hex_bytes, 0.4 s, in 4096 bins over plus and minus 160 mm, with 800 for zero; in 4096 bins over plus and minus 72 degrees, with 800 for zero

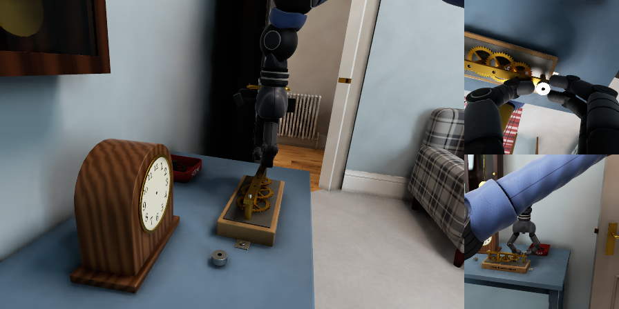R 91 217 611, -1 100 0, 5 0 100, 23, tips 0 -23 158, 15 22 160, -15 22 160. Base. Camera 299, 2 32 95, 100 -7 0

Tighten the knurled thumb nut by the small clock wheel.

7EF7FC8068017F543DE7080080B7FF8007978028007EC801800800800
